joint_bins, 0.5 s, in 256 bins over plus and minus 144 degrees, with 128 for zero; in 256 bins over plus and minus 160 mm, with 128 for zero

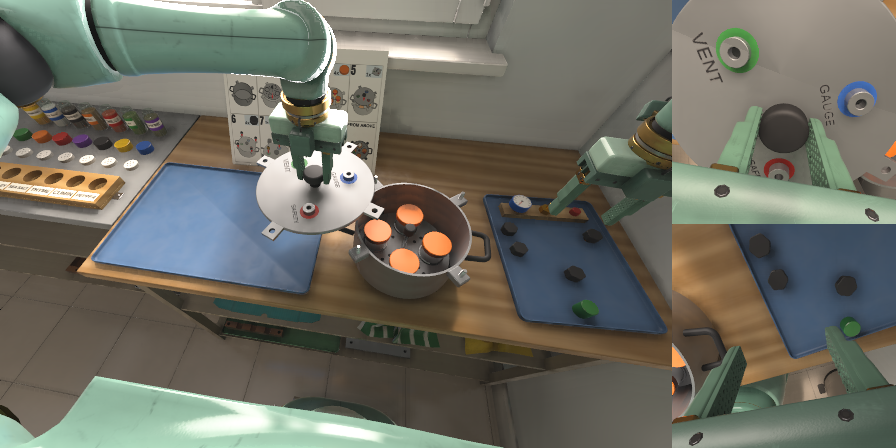R joints 111 64 -103 103 -118 105 11, 484 -355 977, 0 0 -100, -11 -99 0, 71. L joints 111 26 -103 94 129 -97 89, 509 100 975, 0 -1 -100, -12 -99 1, 39. Torso joints 291. Base. Head 8 54. Camera 159 10 1316, 58 8 -81, 14 -99 0

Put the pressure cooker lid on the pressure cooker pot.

128 128 128 128 128 128 128 165 133 110 123 118 135 134 160 68 128 128 128 128 128 128
